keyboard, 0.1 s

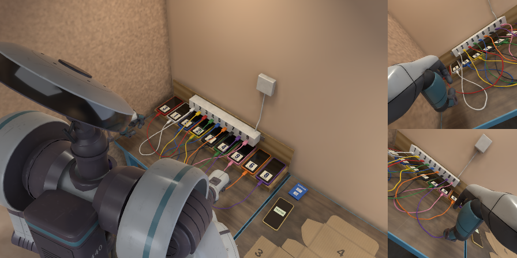R 88 1071 687, 20 96 21, 56 -29 78, 46, tips 22 13 153, 21 103 153, 9 54 93. L -272 1067 1010, 24 94 24, -65 34 -68, 5, tips 24 -40 133, 26 -77 135, 9 -55 93. Base. Camera 1177, -1 72 69, 100 1 0

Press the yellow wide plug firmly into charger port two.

L> q1
